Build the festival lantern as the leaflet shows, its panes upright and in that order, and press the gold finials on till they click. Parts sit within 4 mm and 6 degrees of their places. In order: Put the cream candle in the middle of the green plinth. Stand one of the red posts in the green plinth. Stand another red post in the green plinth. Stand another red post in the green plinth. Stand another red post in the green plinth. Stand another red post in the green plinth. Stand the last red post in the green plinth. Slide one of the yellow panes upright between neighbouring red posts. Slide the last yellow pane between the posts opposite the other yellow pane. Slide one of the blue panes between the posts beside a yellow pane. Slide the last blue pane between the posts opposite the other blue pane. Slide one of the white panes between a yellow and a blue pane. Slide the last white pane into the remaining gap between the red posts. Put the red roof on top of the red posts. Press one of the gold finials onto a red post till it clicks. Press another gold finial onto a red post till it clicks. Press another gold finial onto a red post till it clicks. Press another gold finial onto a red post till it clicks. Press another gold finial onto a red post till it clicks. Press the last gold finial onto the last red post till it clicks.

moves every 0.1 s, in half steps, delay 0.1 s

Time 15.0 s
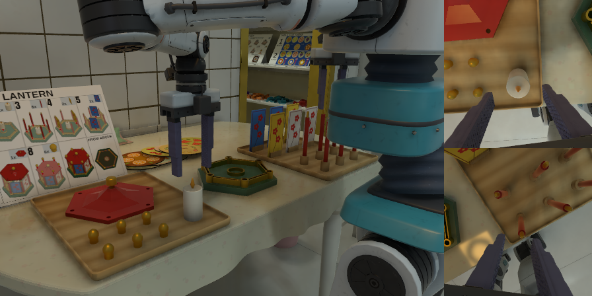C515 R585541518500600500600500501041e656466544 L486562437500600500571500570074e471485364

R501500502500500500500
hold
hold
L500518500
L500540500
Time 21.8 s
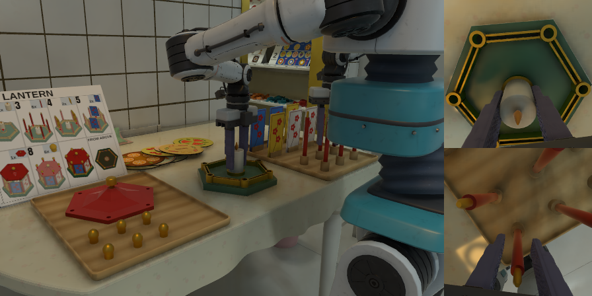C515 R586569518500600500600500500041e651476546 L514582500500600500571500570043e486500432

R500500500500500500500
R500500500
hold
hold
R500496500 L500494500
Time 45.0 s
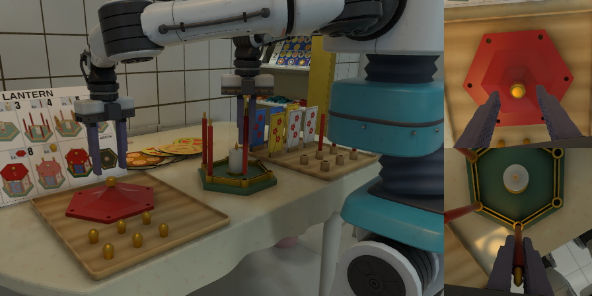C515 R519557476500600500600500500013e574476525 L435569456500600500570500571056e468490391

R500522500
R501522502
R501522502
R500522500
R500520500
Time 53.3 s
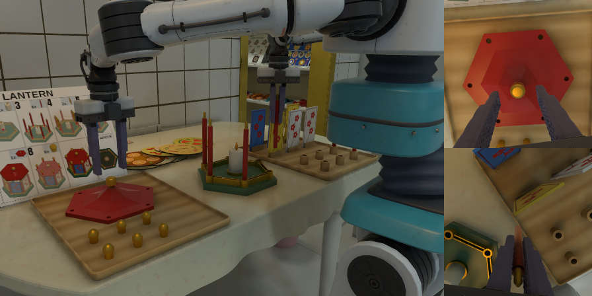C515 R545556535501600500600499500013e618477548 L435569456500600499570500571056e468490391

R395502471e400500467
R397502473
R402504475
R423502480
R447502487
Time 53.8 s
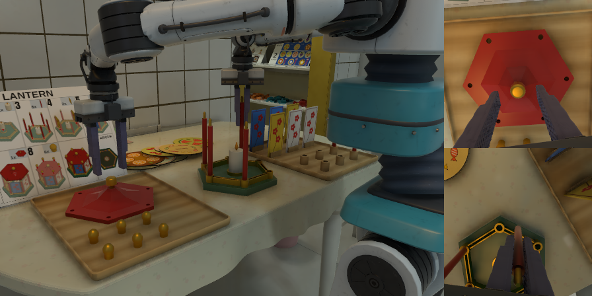C515 R517556527501600499600499500013e590479538 L435569456500600499570500571056e468490391

R473500495
hold
hold
R501500502
R501502502
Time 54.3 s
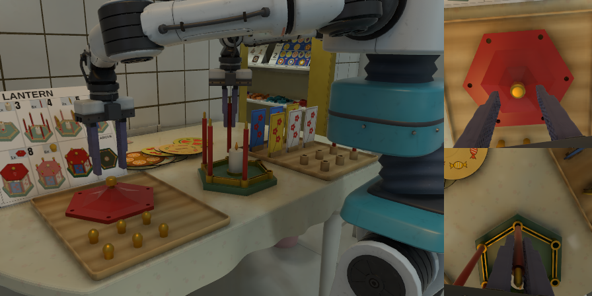C515 R509557525500600500600500500013e583479534 L435569456500600500570500571056e468490391

R500510500
R500516500
R498520501
R498522501
R500524500
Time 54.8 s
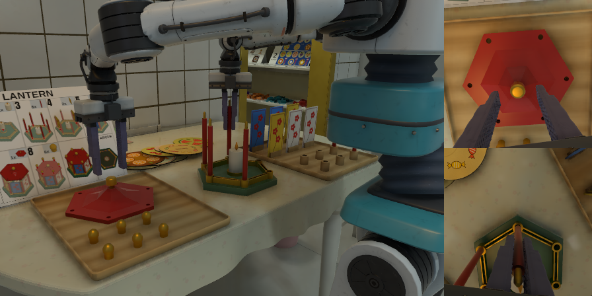C515 R509560525500600500600500500013e583481533 L435569456500600500570500571056e468490391

R500522500
R500518500
R500514500
R500508500
hold
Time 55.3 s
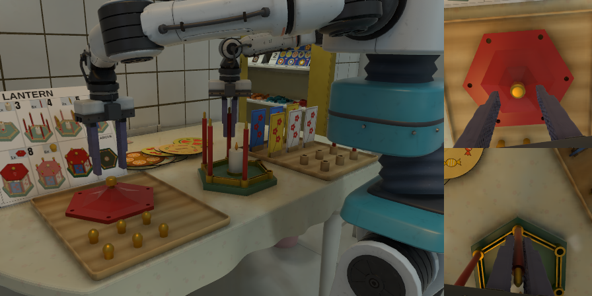C515 R509565525500600500600500500013e583484533 L435569456500600500570500571056e468490391

R500500500
hold
R500500500500500500527
hold
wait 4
R500498500
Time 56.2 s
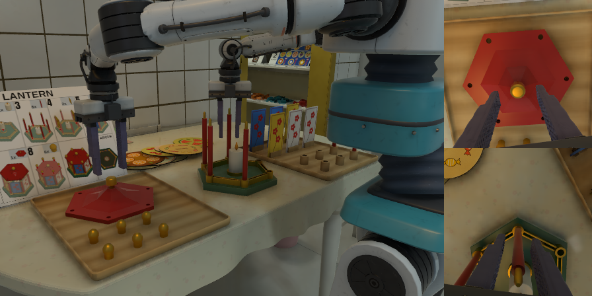C515 R509565525500600500600500500040e583484533 L435569456500600500570500571056e468490391

R500482500
R500462500
R500440500
R500426500
R500422500
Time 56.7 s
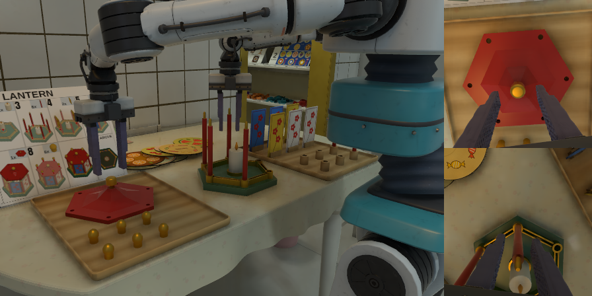C515 R509555525500600500600500500040e583478534 L435569456500600500570500571056e468490391

R500426500
R500436500
R504452501
R520468503
R543482508
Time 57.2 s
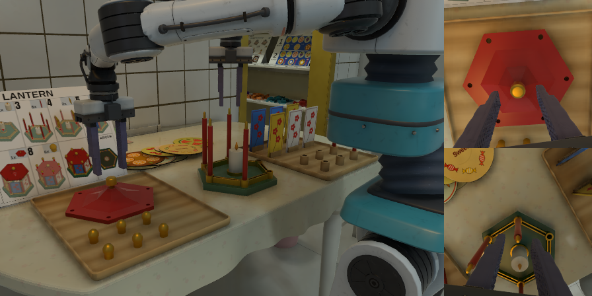C515 R510539525500600500600500500040e584471534 L435569456500600500570500571056e468490391

R571492515
R591496519
R600498520
R602502519e594494533
R605504520
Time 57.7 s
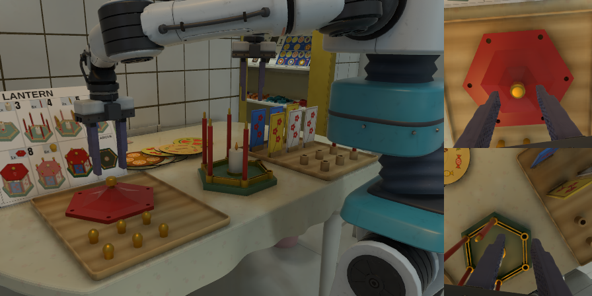C515 R529536529499600500600501500040e603469544 L435569456500600500570500571056e468490391

R605506520
R602504519
R602504519
R603506521
R605506520
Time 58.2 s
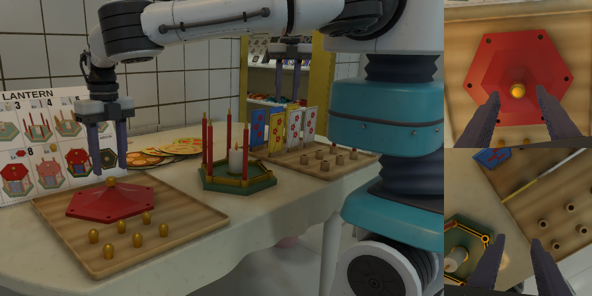C515 R560538535499600500600501500040e638471549 L435569456500600500570500571056e468490391

R604506519
R602506519
R603508521
R603508521
R602506519
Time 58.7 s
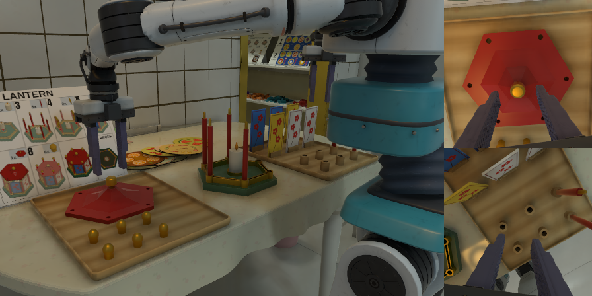C515 R586539541499600500600501500040e662474542 L435569456500600500570500571056e468490391

R602506519
R598506519
R591506517
R573504515
R552504509e531510462
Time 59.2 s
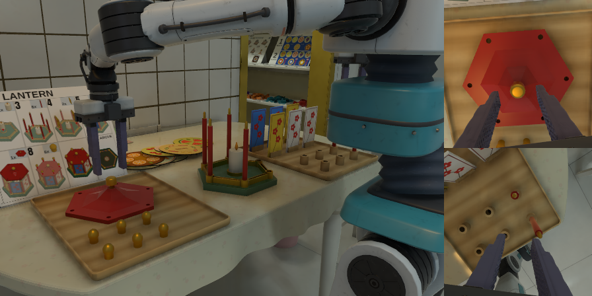C515 R613541546499600500600501500040e686478526 L435569456500600500570500571056e468490391

R525502506e511508483
R507500502e501504497
Re500502500
hold
hold
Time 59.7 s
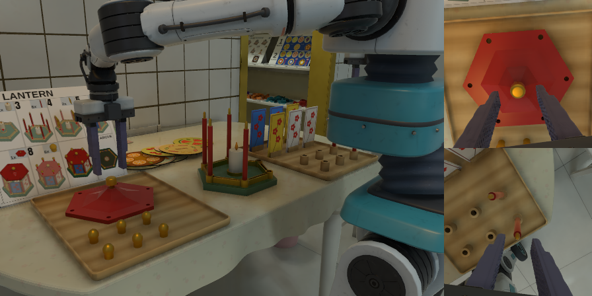C515 R620541547500600500600500500040e690480520 L435569456500600500570500571056e468490391

R498522501
R499548503
R499570503
R500584500
R500582500
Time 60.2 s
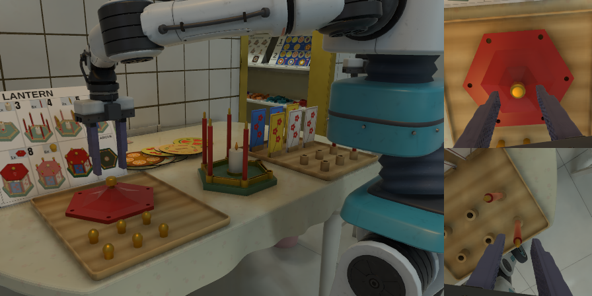C515 R620551548500600500600500500040e690479521 L435569456500600500570500571056e468490391

R500572500
R500554500
R500536500
R500518500
hold
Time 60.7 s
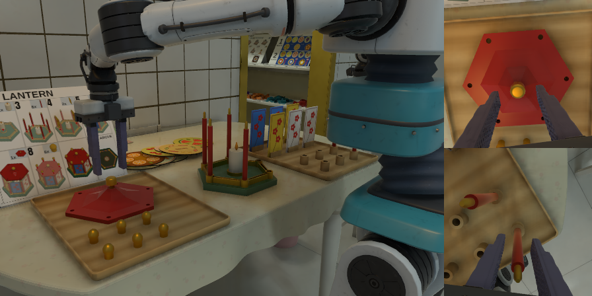C515 R620568548500600500600500500040e688479524 L435569456500600500570500571056e468490391

hold
R500498500500500500460
hold
hold
hold
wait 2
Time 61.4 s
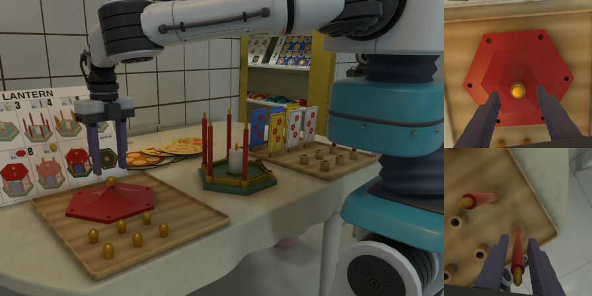C515 R620569548500600500600500500019e688479524 L435569456500600500570500571056e468490391

R500498500
R500480500
R500460500
R499450498
R497452497
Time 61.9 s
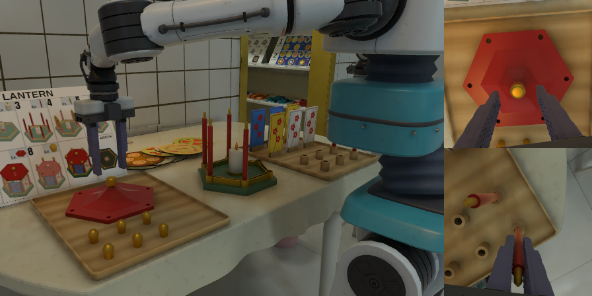C515 R620564548500600500600500500013e689479523 L435569456500600500570500571056e468490391

R483466489
R465480478
R441488464
R423492451
R417496444
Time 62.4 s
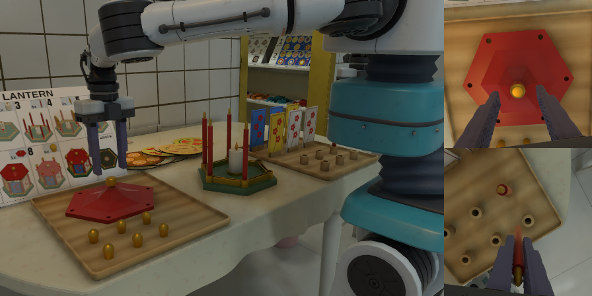C515 R610556541501600500600499500013e681479530 L435569456500600499570500571056e468490391

R414498443e423492559 Le500502500
R414498443e412488558
R415498445e404492553
R414502443e393496546
R414502443e388494537
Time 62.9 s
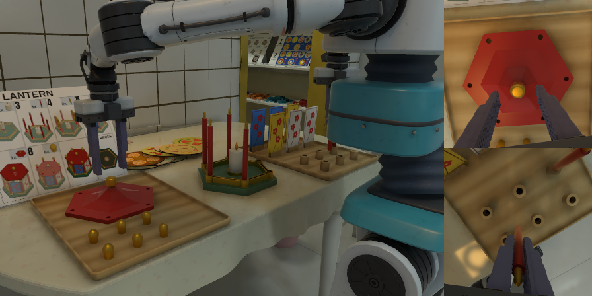C515 R589555527501600500600499500013e661477543 L435569456500600500570500571056e468490391

R414502443e392496530
R414502443e390498519
R414502443
R415502445
R415502445
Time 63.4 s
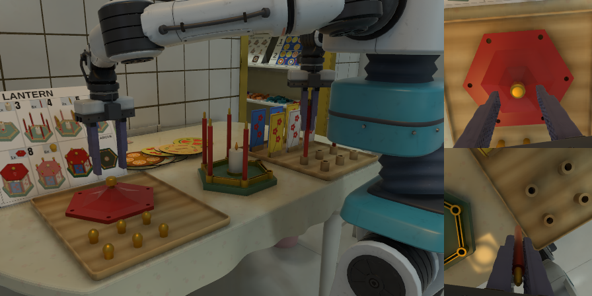C515 R566556511501600500600499500013e629476549 L435569456500600500570500571056e468490391

R414502443
R418502446
R423500451e414502473
R442500461e436498474
R459502474
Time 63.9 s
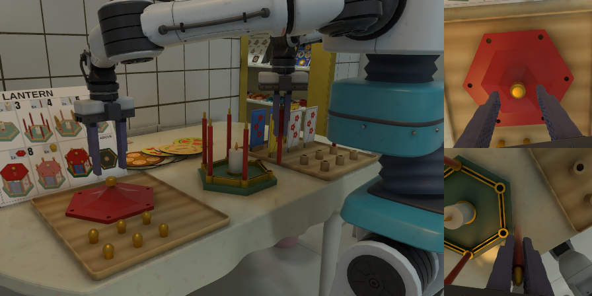C515 R543556496501600500600499500013e600478543 L435569456500600499570500571056e468490391

R478502486
hold
hold
hold
R502508499
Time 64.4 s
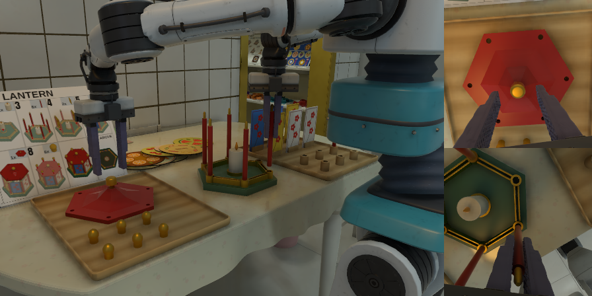C515 R538557492500600500600500500013e594478540 L435569456500600500570500571056e468490391

R502516499
R500522500
R500522500
R500522500
R500522500
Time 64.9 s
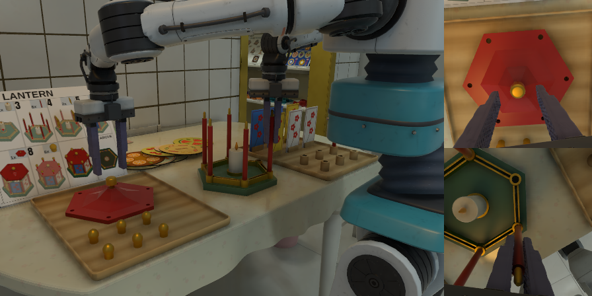C515 R538561492500600500600500500013e594480540 L435569456500600500570500571056e468490391

R500520500
R500514500
R500508500
hold
hold
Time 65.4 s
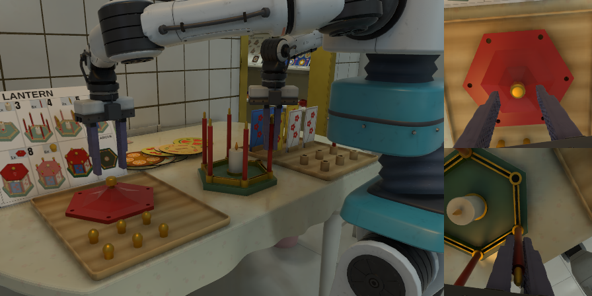C515 R538565492500600500600500500013e593483540 L435569456500600500570500571056e468490391

R500500500500500500527
hold
hold
hold
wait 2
R500496500
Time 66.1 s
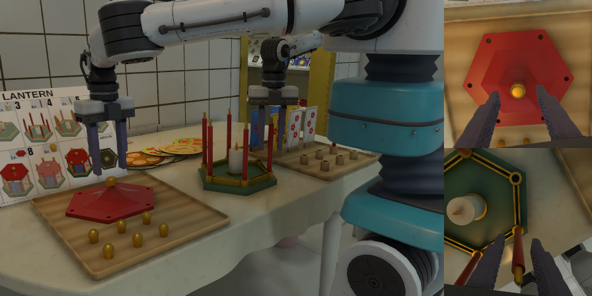C515 R538565492500600500600500500040e593483540 L435569456500600500570500571056e468490391

R500470500
R500440500
R500414500
R500402500
R500410500
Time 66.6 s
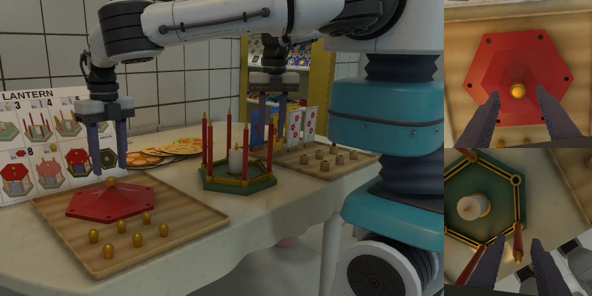C515 R538553492500600500600500500040e594477540 L435569456500600500570500571056e468490391

R503430503
R516456516
R530478530
R549492549e566492526
R562498563
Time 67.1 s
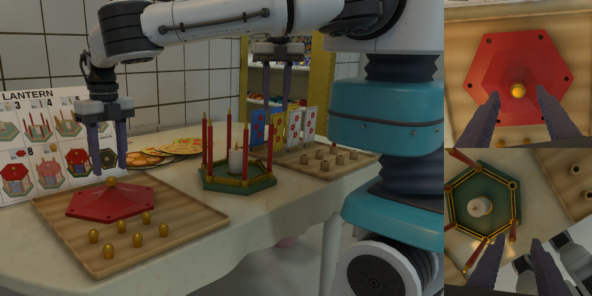C515 R541537495500600500600500500040e600469542 L435569456500600500570500571056e468490391

R571502570
R572504572
R572504572
R572504572
R572504572
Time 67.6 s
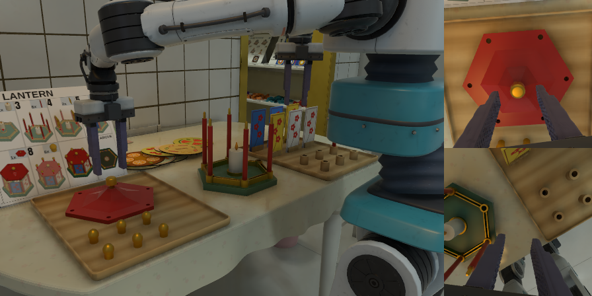C515 R560537514499600499600501500040e627470549 L435569456500600500570500571056e468490391

R574506572
R572506572e593504482
R572506572
R572506572
R572508572
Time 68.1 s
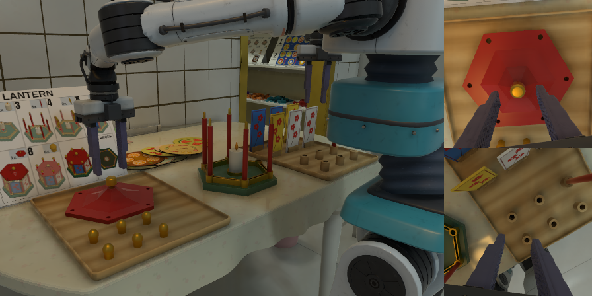C515 R580539534500600499600500500040e654473545 L435569456500600500570500571056e468490391

R572508572
R571508570
R569506569
R563506565
R550504550
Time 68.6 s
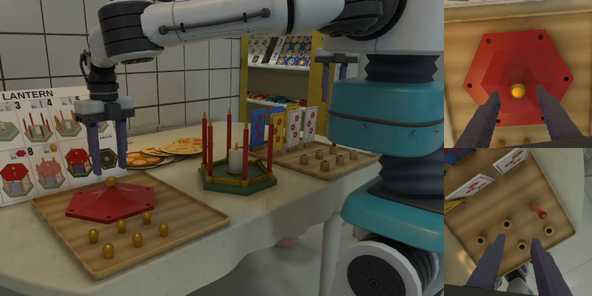C515 R599541554500600499600500500040e672476537 L435569456500600500570500571056e468490391

R535502534
R519502519
hold
hold
hold
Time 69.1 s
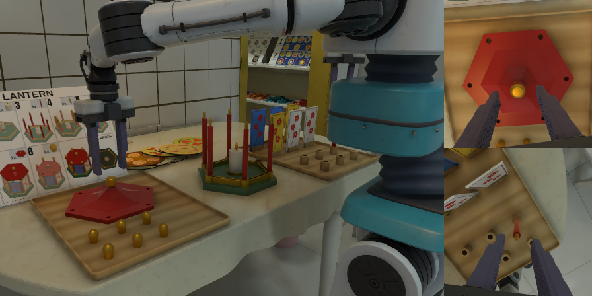C515 R608541563500600500600500500040e677477534 L435569456500600500570500571056e468490391

hold
R498522501
R498546501
R500570500
R500584500
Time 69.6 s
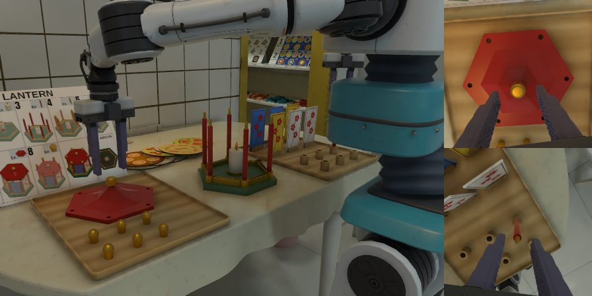C515 R607546563500600500600500500040e676478534 L435569456500600500570500571056e468490391

R500584500
R500572500
R499554498
R500536500
R500518500
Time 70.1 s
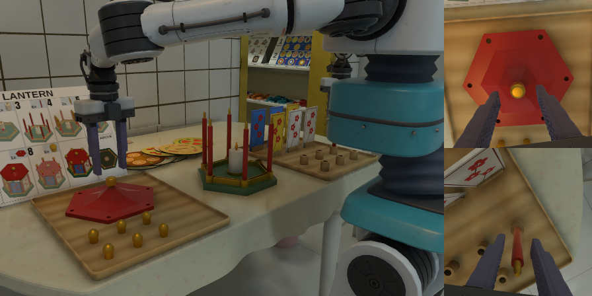C515 R607567563501600500600499500040e674480535 L435569456500600500570500571056e468490391

R500504500
hold
R500498500500500500460
R500500500
hold
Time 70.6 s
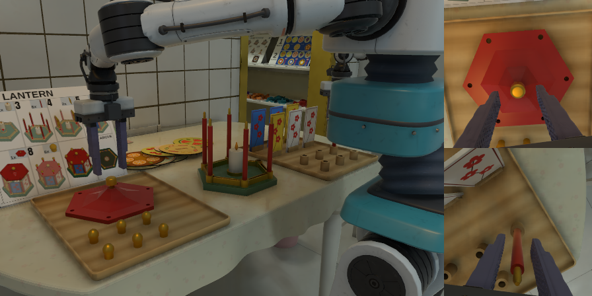C515 R607569563500600500600500500040e674481536 L435569456500600500570500571056e468490391

hold
hold
hold
R500496500
R500480500
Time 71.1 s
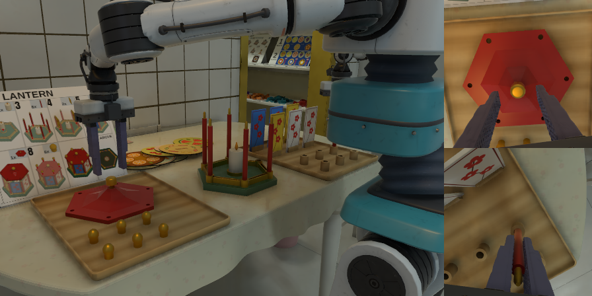C515 R607569563500600500600500500013e674481536 L435569456500600500570500571056e468490391

R500460500
R500450500
R499452498
R484464491
R465480478e480492515
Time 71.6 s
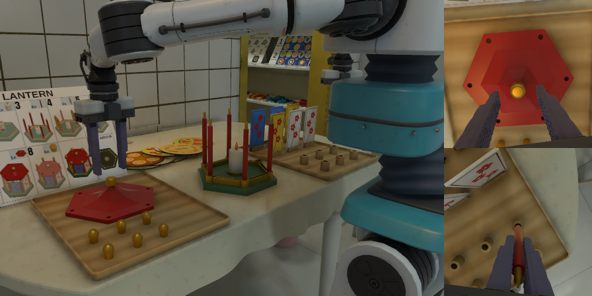C515 R607558562500600500600500500013e676479535 L435569456500600500570500571056e468490391

R439488464e461492527 Le499496503
R422494453e446496534
R414496449e436500535
R413498446e428498536
R413500446e422498532
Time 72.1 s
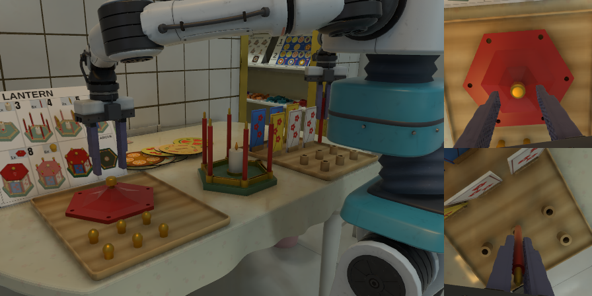C515 R588555551501600500600499500013e663478542 L435569456500600499570500571056e468490391

R414500448e418498527
R414500448e414498522
R412502448
R412502448
R414502448
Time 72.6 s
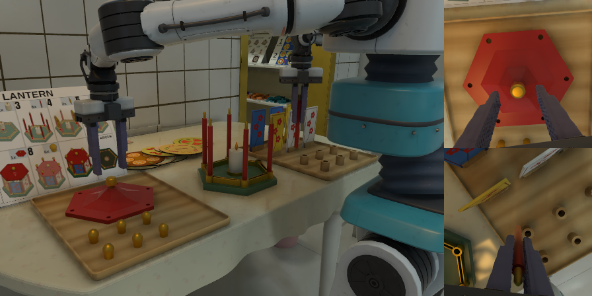C515 R564556536501600500600499500013e639478549 L435569456500600499570500571056e468490391

R414502448
R414502448
R416502449
R424502453e422498483
R441502464
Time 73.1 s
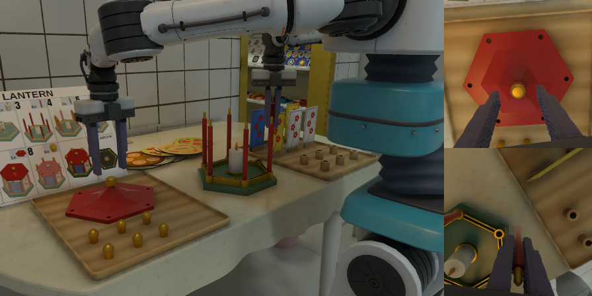C515 R540556521501600500600499500013e612479547 L435569456500600499570500571056e468490391

R457500475
R478500486
hold
hold
hold
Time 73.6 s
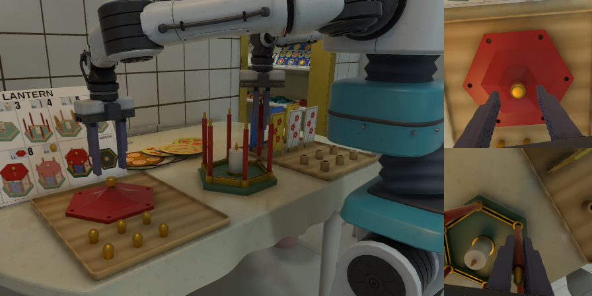C515 R533557517500600500600500500013e602479544 L435569456500600500570500571056e468490391

R500510500
R500518500
R500522500
R500522500
R499522498
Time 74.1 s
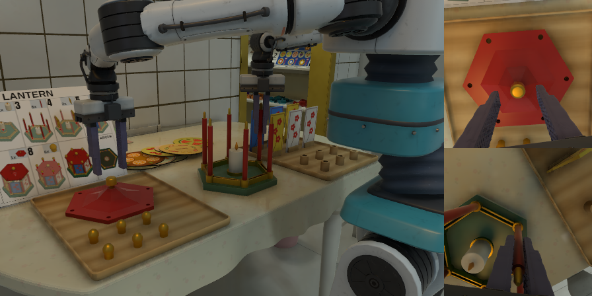C515 R533561517501600500600499500013e602481544 L435569456500600500570500571056e468490391

R500522500
R500520500
R500514500
R500508500
hold
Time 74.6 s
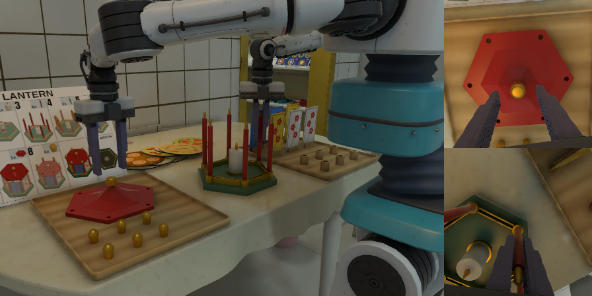C515 R533565516500600500600500500013e601484543 L435569456500600500570500571056e468490391

hold
R500500500500500500527
hold
hold
hold
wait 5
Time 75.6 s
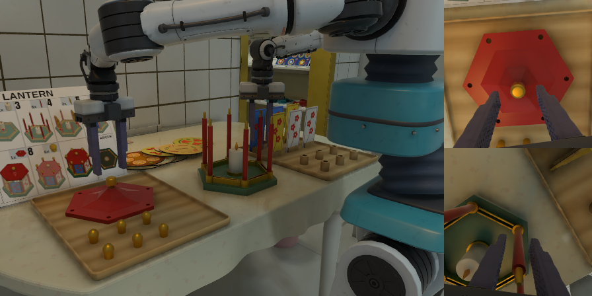C515 R533565516500600500600500500040e601484543 L435569456500600500570500571056e468490391

hold
R500486500
R500460500
R500430500
R500406500
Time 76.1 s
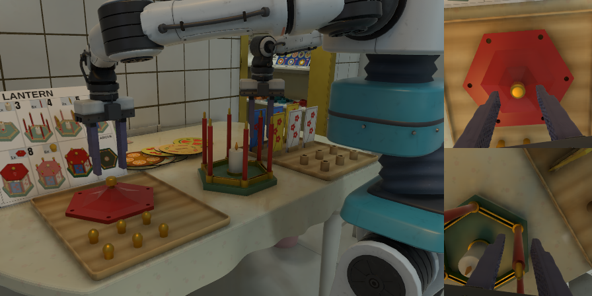C515 R533561516500600500600500500040e602482544 L435569456500600500570500571056e468490391

R500404500
R502416499
R504438505500506500490
R507464513500516500500
R513486525499524498500
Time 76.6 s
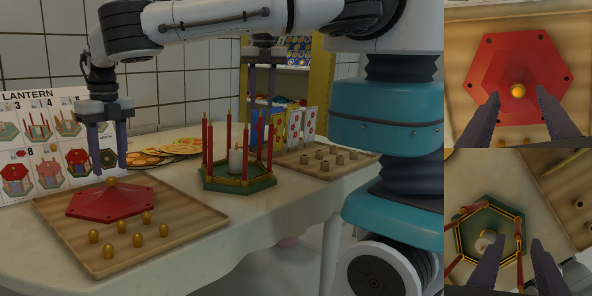C515 R533539517500600500600500498040e603471544 L435569456500600500570500571056e468490391

R520498540499530498500
R526506555500534500500e540496511
R530514562500536500500
R533518565500536500500
R536520566500534500500
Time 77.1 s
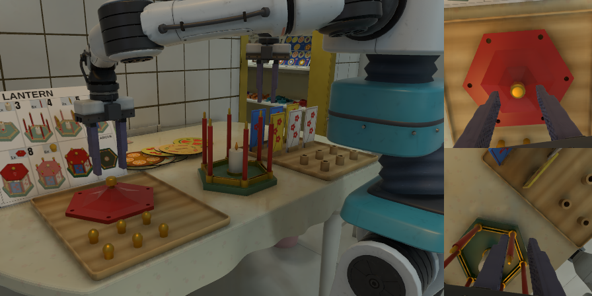C515 R539538529500600499595500469030e612470547 L435569456500600500570500571056e468490391

R533522565500534500500
R533524565502534499500
R530522562502534499500
R527520554500536500500
R522516543500532500500
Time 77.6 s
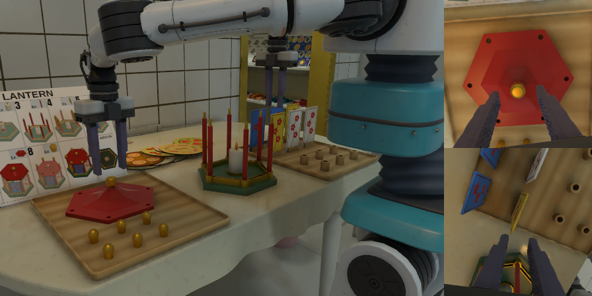C515 R548544547500600500580500440030e623474549 L435569456500600500570500571056e468490391

R516512533502528499500
R509508518502520499500
R505504507
hold
hold
